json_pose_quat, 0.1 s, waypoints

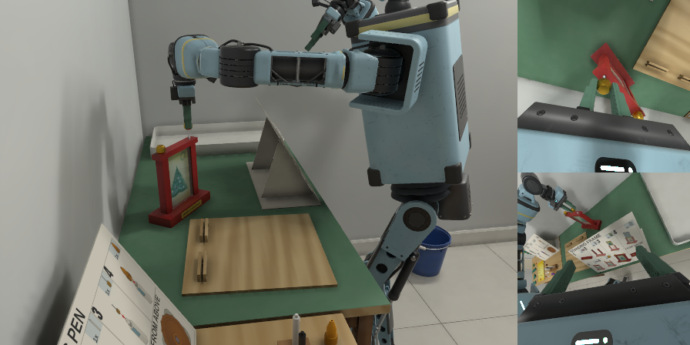R 375 -210 466, 39 63 -68, 48 -76 -43, 110. L 585 272 265, 0 0 -100, -64 77 0, 25. Base. Camera -233 1371 652, 43 -82 -38, -89 -46 -1
{"right": {"position": [0.375, -0.210, 0.466], "rotation": [0.295, -0.898, -0.177, -0.273], "gripper": 0.110}, "left": {"position": [0.585, 0.272, 0.265], "rotation": [0.002, -0.339, 0.941, 0.000], "gripper": 0.025}, "base": [0.000, 0.000, 0.000]}

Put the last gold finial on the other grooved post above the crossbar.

{"right": {"rotation": [0.295, -0.899, -0.175, -0.272]}, "left": {"position": [0.585, 0.272, 0.256], "rotation": [0.001, -0.338, 0.941, 0.000], "gripper": 0.000}}
